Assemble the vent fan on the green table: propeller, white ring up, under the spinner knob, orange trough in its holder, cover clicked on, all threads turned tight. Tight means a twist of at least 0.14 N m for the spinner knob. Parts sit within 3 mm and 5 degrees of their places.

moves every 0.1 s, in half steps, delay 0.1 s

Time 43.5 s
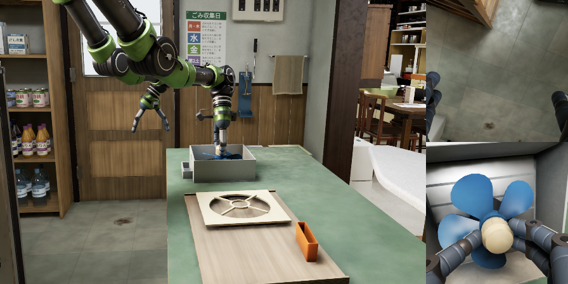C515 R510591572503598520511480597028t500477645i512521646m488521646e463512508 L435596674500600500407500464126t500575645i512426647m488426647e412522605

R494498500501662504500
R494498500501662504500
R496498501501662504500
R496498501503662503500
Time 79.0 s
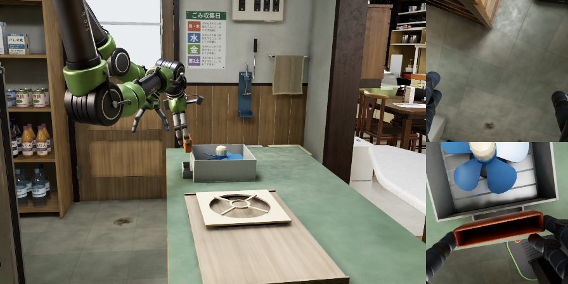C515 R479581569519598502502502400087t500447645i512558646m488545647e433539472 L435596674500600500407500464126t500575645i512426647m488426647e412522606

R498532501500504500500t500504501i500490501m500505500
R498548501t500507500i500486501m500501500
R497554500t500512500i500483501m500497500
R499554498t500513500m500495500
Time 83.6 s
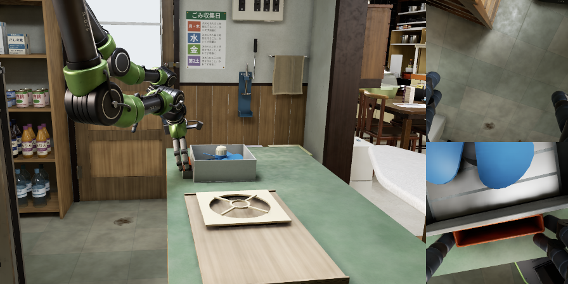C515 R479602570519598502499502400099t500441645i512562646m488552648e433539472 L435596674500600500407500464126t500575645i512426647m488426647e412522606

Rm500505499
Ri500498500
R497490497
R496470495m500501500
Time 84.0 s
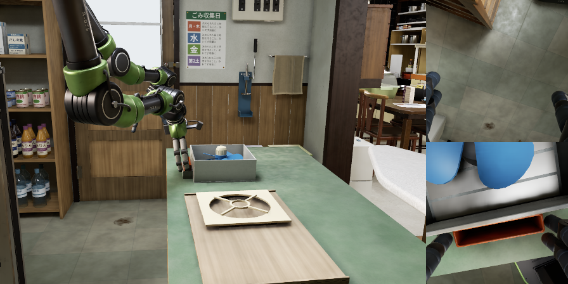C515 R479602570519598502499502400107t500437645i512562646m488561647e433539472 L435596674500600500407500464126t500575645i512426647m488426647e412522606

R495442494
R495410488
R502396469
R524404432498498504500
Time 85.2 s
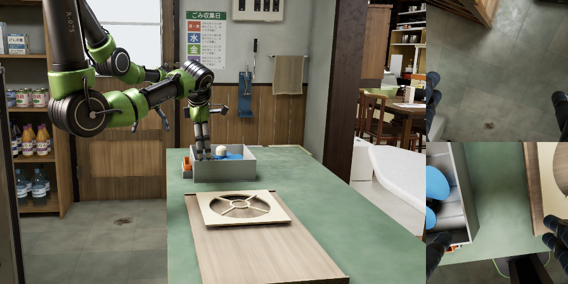C515 R497582531510599500505500400107t500437645i512562646m488562647e429541456 L435596674500600500407500464126t500575645i512426647m488426647e412521606

R574504350495494510500
R575502351495492510500
R575506354497492508500
R571518362497492508500
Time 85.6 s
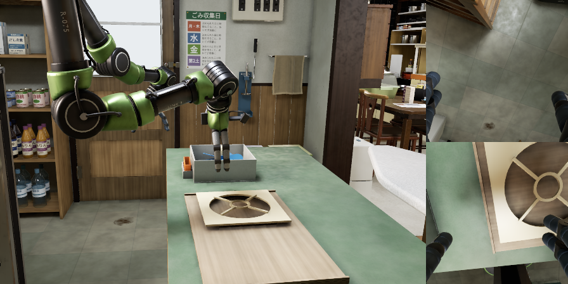C515 R509583509505600499509499400107t500437645i512562646m488562647e430541454 L435596674500600500407500464126t500575645i512426647m488426647e412521606

R560534380497494508500
R545552408
R529562438
R515558466
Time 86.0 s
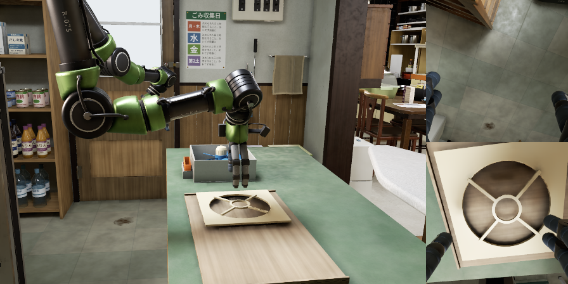C515 R518588491501600499512498401107t500437645i512562646m488562647e435541454 L435596674500600500407500464126t500575645i512426647m488426647e412521606

R506546482
R501528492
R499514496500500500500
hold
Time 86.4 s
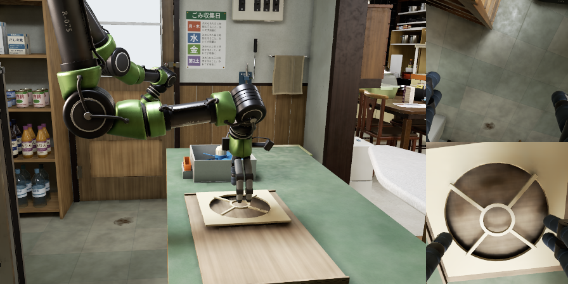C515 R519595488501600498512498401107t500437645i512562646m488562647e436541454 L435596674500600500407500464126t500575645i512426647m488426647e412521606

hold
hold
R502508499500498500500t500508500i500492500m500493500
R502516499t500513500i500487500m500488500
R503528497t500513500i500487500m500488500
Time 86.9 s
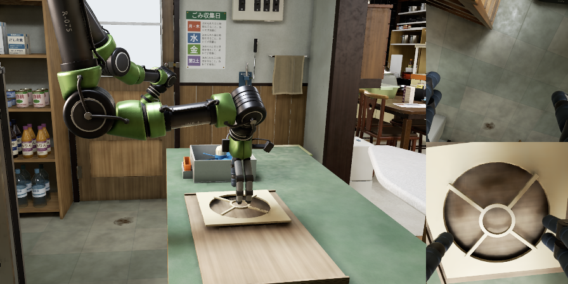C515 R519596488500600498513498401100t500441645i512558646m488559647e436541454 L435596674500600500407500464126t500575645i512426647m488426647e412521606

R503536497500498500500t500513500i500487500m500488500
R503536497t500501500i500498500m500499500
R500534497t500505500i500496500m500496500
R500526497t500504500i500496500m500497500
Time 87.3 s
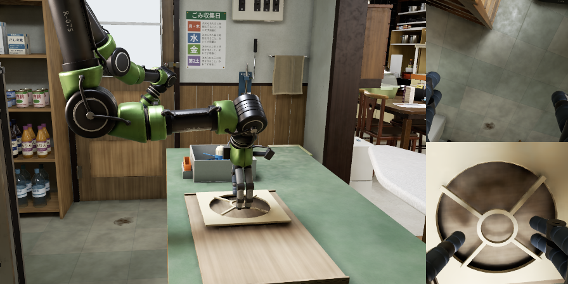C515 R520602488500600498514498401078t500452645i512547646m488548647e437541454 L435596674500600500407500464126t500575645i512426647m488426647e412521606

R499520498i500494500m500495500
Rt500503500m500495500
Rt500503500i500498500m500498500
Rt500507500i500495500m500495500
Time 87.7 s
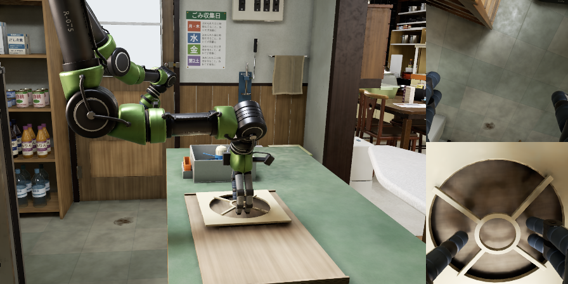C515 R520605488500600498514498401069t500457645i512542646m488543647e438541454 L435596674500600500407500464126t500575645i512426647m488426647e412521606

Rt500502500i500498500m500499500
Rt500499500i500500501m500498500
Ri500502500
Rt500505500i500496500m500496500
Rt500512500i500488500m500488500
Ri500488500m500488500
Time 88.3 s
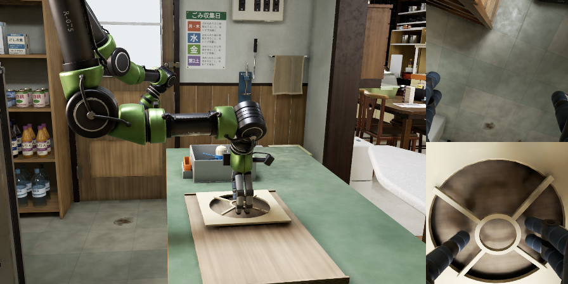C515 R520605488500600498514498401064t500459645i512540646m488541647e438541454 L435596674500600500407500464126t500575645i512426647m488426647e412521606

Rt500502500i500498500m500498500
Rt500504499i500497499m500498499
Rt500508498i500494499m500496499
R500496497t500510498i500492499m500493499
R500484497t500511498i500490499m500491499
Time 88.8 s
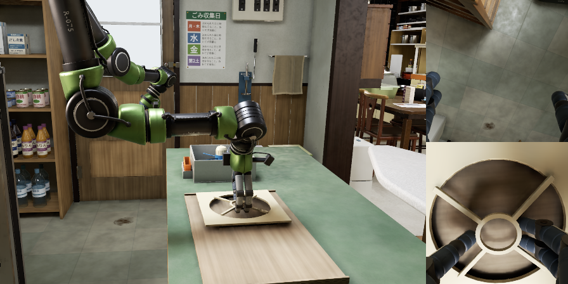C515 R520605488500600498514498401047t500468645i512533646m488532646e438541454 L435596674500600500407500464126t500575645i512426647m488426647e412521606

R499468498i500490498
R498440501
R497416505
R497390524
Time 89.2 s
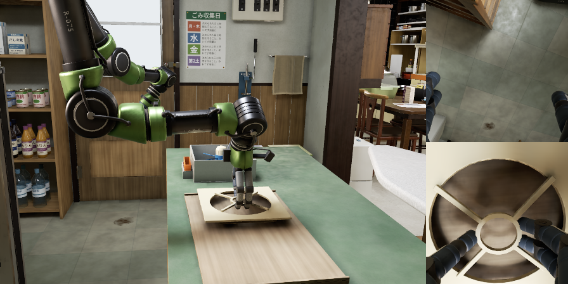C515 R520601488500600498514498401045t500469645i512532647m488531646e437541454 L435596674500600500407500464126t500575645i512426647m488426647e412521606

R492380546
R490390580
R485412608
R482444632500502500500
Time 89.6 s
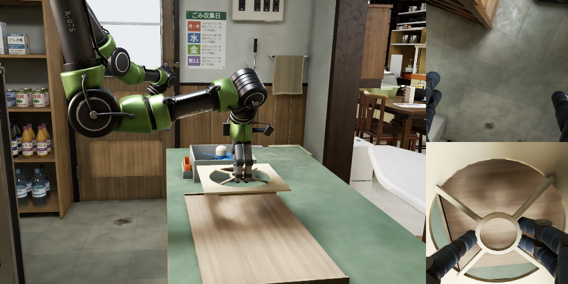C515 R519584494501600498514498401045t500469645i512532647m488531646e439540455 L435596674500600500407500464126t500575645i512426647m488426647e412521606

R479470645
R480486652
R479494653501502502500
R480496654
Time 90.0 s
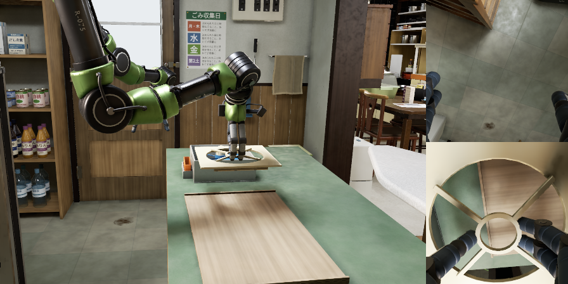C515 R517578515501600497513497401045t500469645i512532647m488531646e443539461 L435596674500600500407500464126t500575645i512426647m488426647e412521606

R480498654
R478498656503502500500
R479498653
R479498647
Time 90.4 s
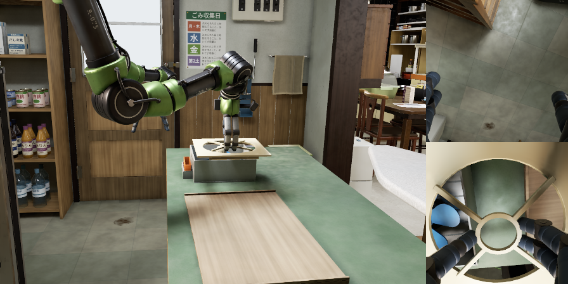C515 R514578543500600497512497401045t500469645i512532647m488531646e450535474 L435596674500600500407500464126t500575645i512426647m488426647e412522606

R481498638502502499500
R484502619
R485506600
R488512571
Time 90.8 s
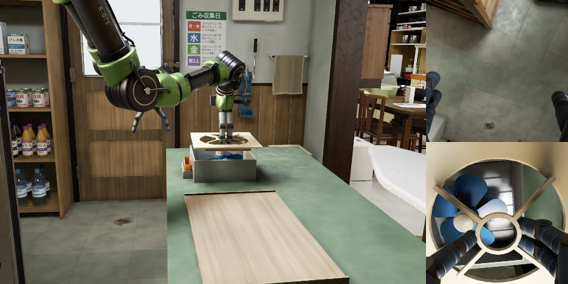C515 R511578564500600497511497401045t500469645i512532647m488531646e455530485 L435596674500600500407500464126t500575645i512426647m488426647e412522605

R491516548
R495514525
hold
hold
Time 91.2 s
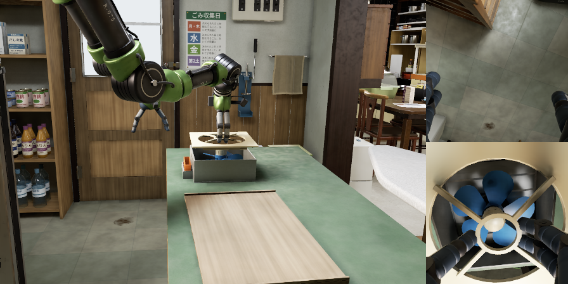C515 R510580572500600497511497401045t500469645i512532647m488531646e456528489 L435596674500600500407500464126t500575645i512426647m488426647e412522605

hold
hold
R499504498505500496500
R499510498508498493500
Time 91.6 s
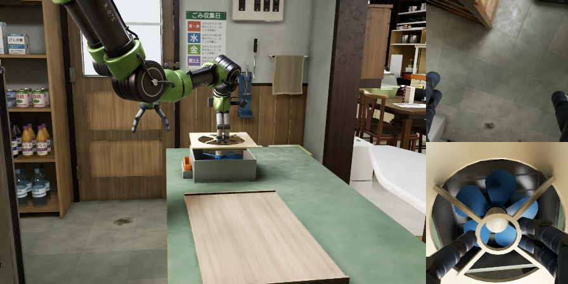C515 R510581572500600498511498401045t500469645i512532647m488531646e456527489 L435596674500600500407500464126t500575645i512426647m488426647e412522605

R500518500511498491500
R500520500511498491500
R500520500
R499518498
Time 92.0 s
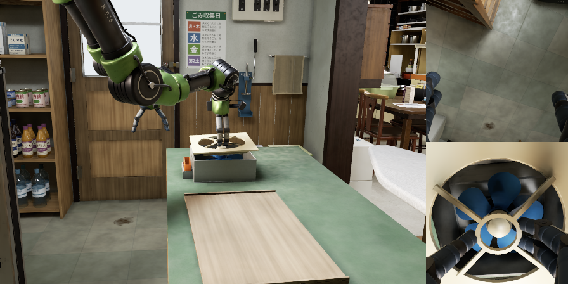C515 R510584573504600503512502401045t500469645i512532647m488531646e454529487 L435596674500600500407500464126t500575645i512426647m488426647e412522605

R499516498503498497500
R497514497
R496508493
R494504490
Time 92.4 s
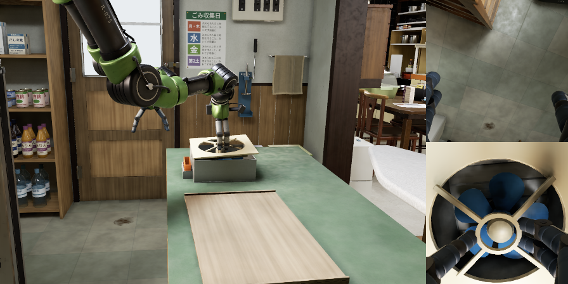C515 R510586573506600504513503401045t500469645i512532647m488531646e454530487 L435596674500600500407500464126t500575645i512426647m488426647e412522605

R494504490498500501500
R493506492
R497510497495500504500
R499512498494500505500
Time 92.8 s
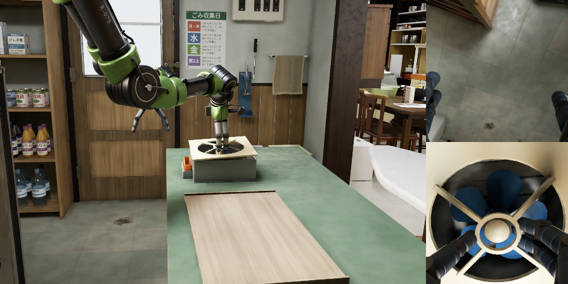C515 R509588572505600504513503401045t500469645i512531646m488531646e453530486 L435596674500600500407500464126t500575645i512426647m488426647e412522605

R501514502491500508500
R501512502491500508500
hold
R500502500
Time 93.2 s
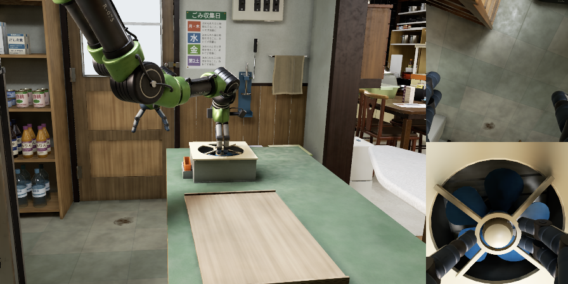C515 R510590573502600499513499401045t500469645i512531646m488531646e455528488 L435596674500600500407500464126t500575645i512426647m488426647e412522605

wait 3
Rt500508499i500493499m500495499
Rt500503500i500498500m500498500
R500496497t500499500i500501500m500501500
Rt500498500i500502500m500502500
R499490496t500497500i500503500m500503500
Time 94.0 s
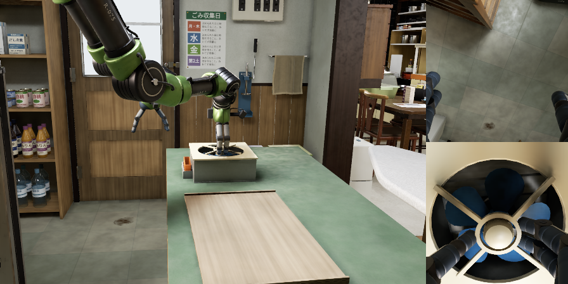C515 R510590573501600498513498401047t500468646i512532647m488532647e456527490 L435596674500600500407500464126t500575645i512426647m488426647e412522605

R499486496
R499480496498500501500i500501500
R499478496t500499500
R500482497t500499500m500501500
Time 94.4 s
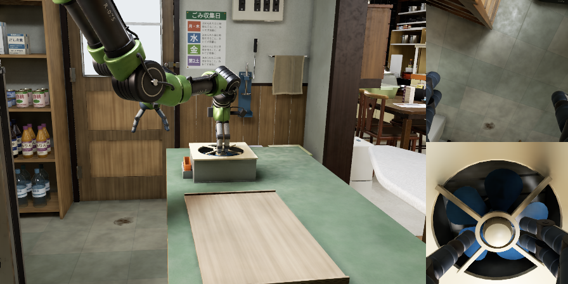C515 R510589572501600498513498401052t500465646i512535647m488534647e456527489 L435596674500600500407500464126t500575645i512426647m488426647e412522605

hold
Rt500499500
hold
hold
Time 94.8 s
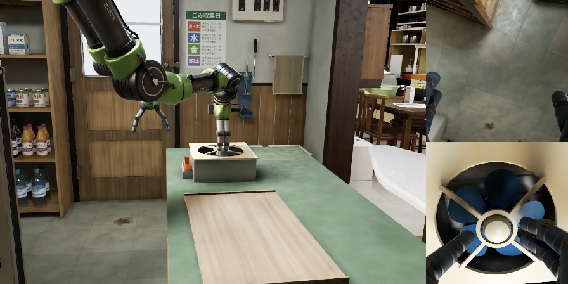C515 R510587572500600497513497401053t500464645i512535647m488535647e456527490 L435596674500600500407500464126t500575645i512426647m488426647e412522605

Rt500509500i500492500m500492500
Rt500502500i500499500m500499500
Rt500506499i500496499m500496499
Rt500505500i500495500m500495500
Rt500505500i500495500m500495500
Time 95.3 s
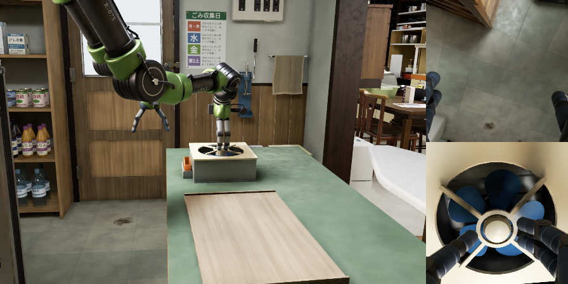C515 R510587572500600497513497401044t500469645i512531646m488531646e456527490 L435596674500600500407500464126t500575645i512426647m488426647e412522605

Rt500504500i500496500m500496500
Rt500501500i500499500m500499500
Rt500504499i500497499m500497499
Rt500502500i500497500m500497500
Rt500503500i500498500m500498500
Rt500506498i500495499m500495499
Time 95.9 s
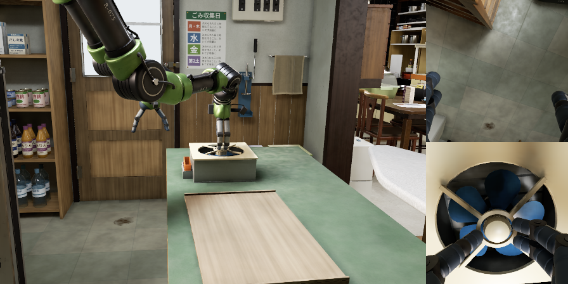C515 R510587572500600497513497401032t500476645i512525646m488525646e456527490 L435596674500600500407500464126t500575645i512426647m488426647e412522605

Rt500501500i500499500m500499500
R497500497t500498501
R497504497503500500500i500501501m500501501
R496508498
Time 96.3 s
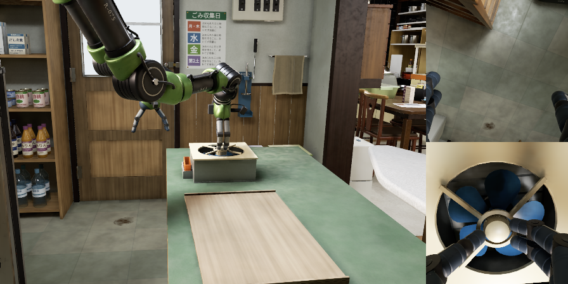C515 R510587572500600497513497401029t500477645i512523646m488523646e456527490 L435596674500600500407500464126t500575645i512426647m488426647e412522605

R497512497
R497516497
R497520497t500497501
R497524497
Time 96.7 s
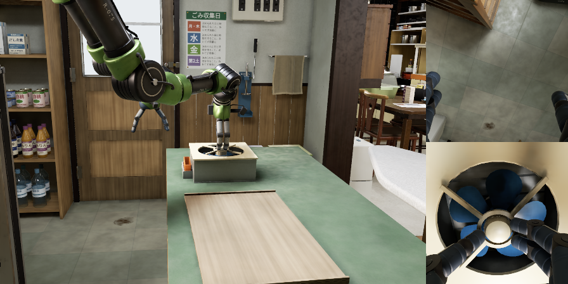C515 R510587573501600499513499401029t500478645i512524647m488524647e456527489 L435596674500600500407500464126t500575645i512426647m488426647e412522606

R497528497t500496501
R497530497t500495501
hold
Rt500494502
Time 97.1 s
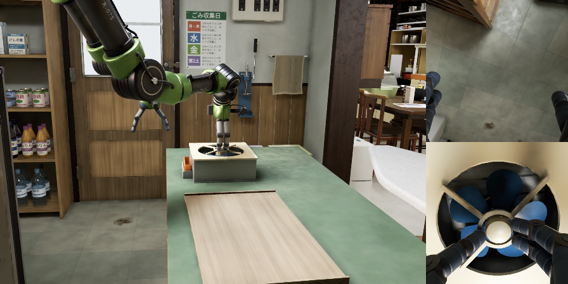C515 R510587573501600499513499401029t500478644i512524646m488524646e457527490 L435596674500600500407500464126t500575645i512426647m488426647e412521606

hold
Rt500499501i500498500m500498500
Rt500504499i500495499m500495499
Rt500508498i500492499m500492499
R498530494
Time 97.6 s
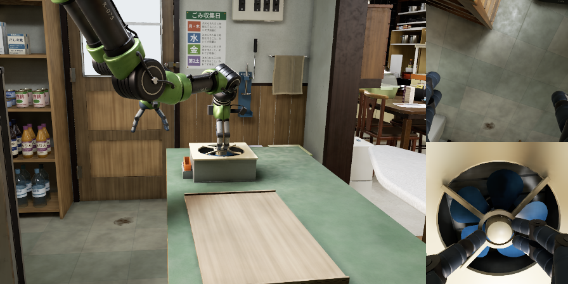C515 R510587573501600499513499401029t500479644i512525646m488525646e457527490 L435596674500600500407500464126t500575645i512426647m488426647e412521606

R496534493i500492499m500492499
R498536494t500502500i500494500m500494500
R496538495t500499501i500496500m500497500
R496540495
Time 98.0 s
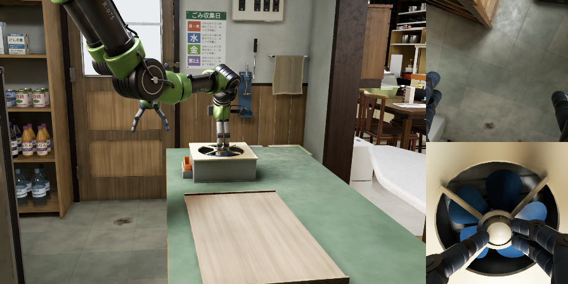C515 R510588573501600498512498401024t500483643i512524645m488524645e457526491 L435596674500600500407500464126t500575645i512426647m488426647e412521606

hold
R498538494m500496501
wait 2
R498528494501500502500t500496501i500497501m500497501
R499518496t500489503i500503502m500503502
R497506497t500482503i500510502m500510502
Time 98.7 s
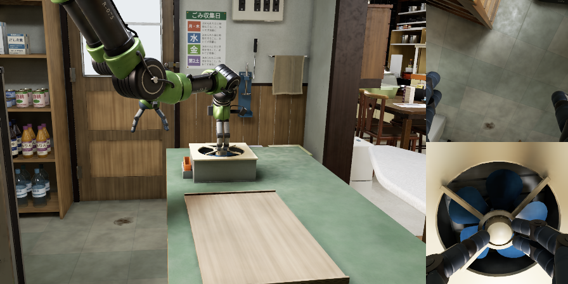C515 R510588573501600498512497401025t500483643i512525645m488525645e457526491 L435596674500600500407500464126t500575645i512426647m488426647e412521606

R499496498503500500500t500479503i500512502m500512502
R497494497t500476503i500514502m500514502
R496494495t500486501i500513501m500512501
Rt500496500i500506500m500506500
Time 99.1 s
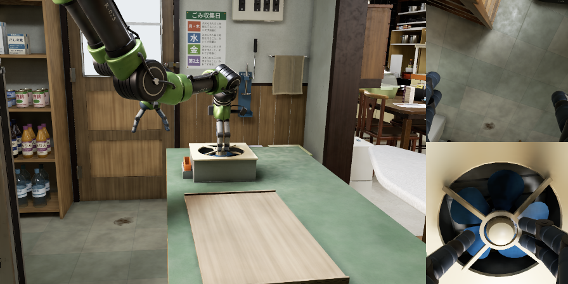C515 R510588573501600498512498401056t500462646i512535647m488536647e457527490 L436596674500600500407500464126t500575645i512426647m488426647e412522606

R496496495t500501500i500500499m500501500
R498504494i500498500m500498500
R499514496i500498500
R500518494
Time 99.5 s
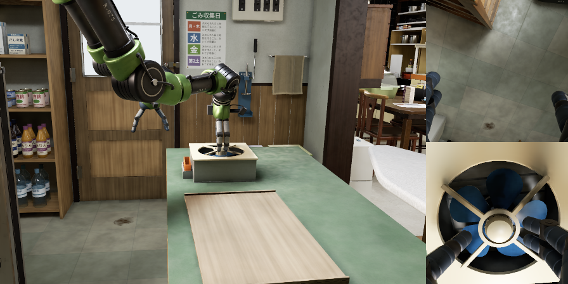C515 R510588573501600499512498401060t500461646i512538647m488538647e456527490 L435596674500600500407500464126t500575645i512426647m488426647e412522605

R499518496
R499510496501500502500
hold
hold
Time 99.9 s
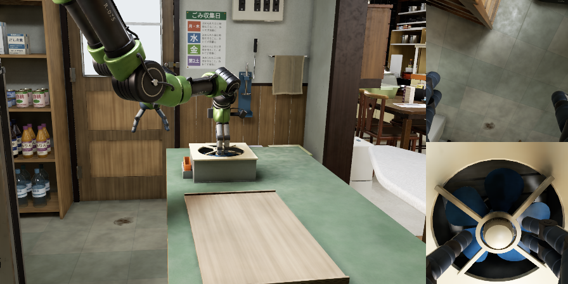C515 R510590573500600499512499401059t500462646i512537647m488537647e456528489 L435596674500600500407500464126t500575645i512426647m488426647e412522605

R499500498500500500500
R499500498
hold
hold
hold
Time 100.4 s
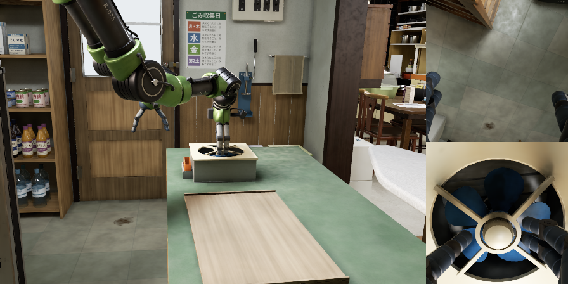C515 R510590573500600499512499401059t500462646i512537647m488537647e456527489 L435596674500600500407500464126t500575645i512426647m488426647e412522605

Rt500505500i500495500m500495500
hold
Rt500505500i500495500m500495500
Rt500505500i500495500m500495500
Rt500505500i500495500m500495500
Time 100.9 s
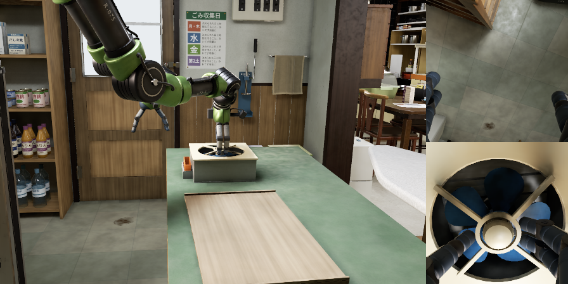C515 R510590573500600499512499401050t500466646i512533647m488533647e456527489 L435596674500600500407500464126t500575645i512426647m488426647e412522605

Rt500503499i500497499m500497499
Rt500507498i500494499m500495499
Rt500511497i500492498m500492498
R499496498
R500492497t500511497i500490498m500491498
Rt500511498
R500492497
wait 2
R499498498t500506499i500495499m500496499
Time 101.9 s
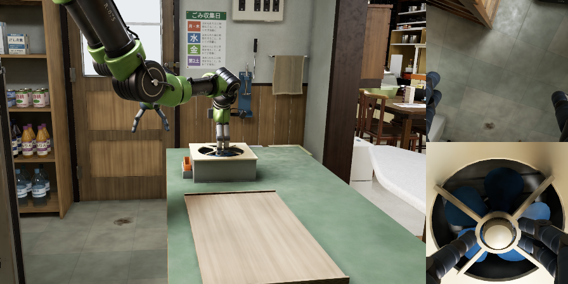C515 R510590573500600498512498401045t500469645i512532647m488531647e456527489 L435596674500600500407500464126t500575645i512426647m488426647e412522605

R497500497500500500500t500500499i500501500m500501500
Rt500499500i500502500m500502500
R497498497t500497500i500503500m500503500
R499490496t500496500i500504500m500504500
R499480496t500492500i500507500m500508500
R499458496t500485500i500515500m500515500
R497436497t500478500i500521500m500522500
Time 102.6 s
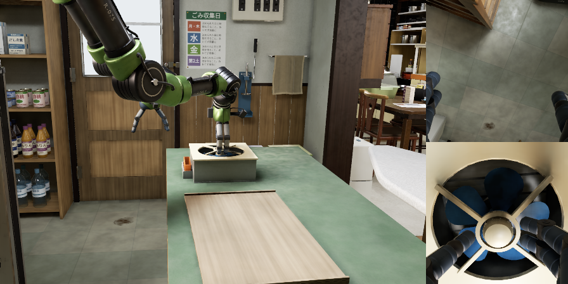C515 R510589573500600498512498401055t500464645i512536647m488535647e456527489 L435596674500600500407500464126t500575645i512426647m488426647e412522605

R494410490t500481500i500518500
R487390482
R474382464
R462384446m500502500
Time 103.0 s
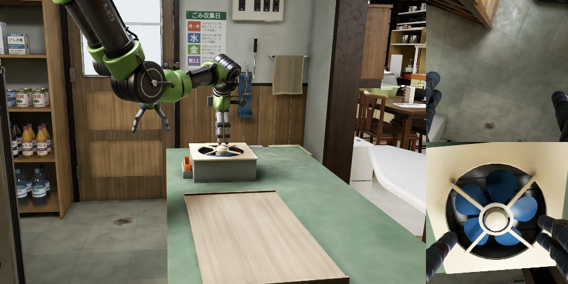C515 R509578572500600499512499401097t500442646i512556647m488556647e455528489 L435596674500600500407500464126t500575645i512426647m488426647e412522605

R450402430
R445420421
R446442422
R451458428
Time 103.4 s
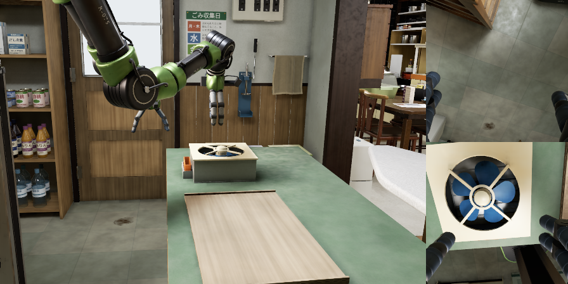C515 R503562563500600499512499401100t500441645i512558647m488558647e451532483 L435596674500600500407500464126t500575645i512426647m488426647e412522605

R462472443
R471480457
R482488473
hold
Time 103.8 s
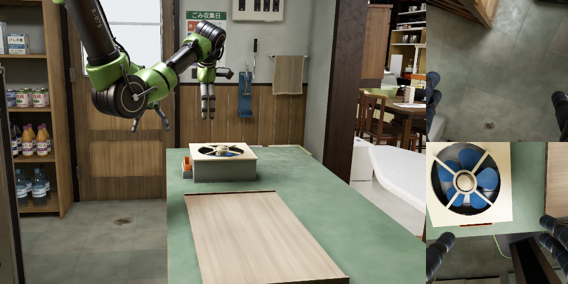C515 R496556554500600499512499401100t500441645i512558647m488558647e447535477 L435596674500600500407500464126t500575645i512426647m488426647e412522606

hold
hold
hold
hold
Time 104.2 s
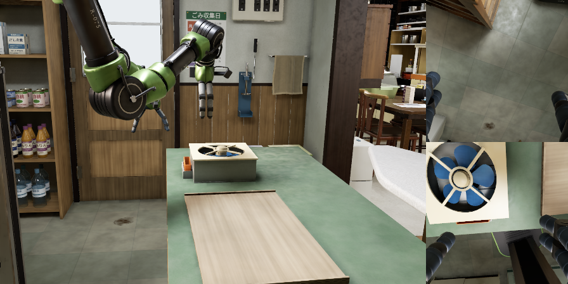C515 R495555552500600498512498401100t500441645i512558647m488558647e446536476 L435596674500600500407500464126t500575645i512426647m488426647e412522606

hold
hold
hold
hold
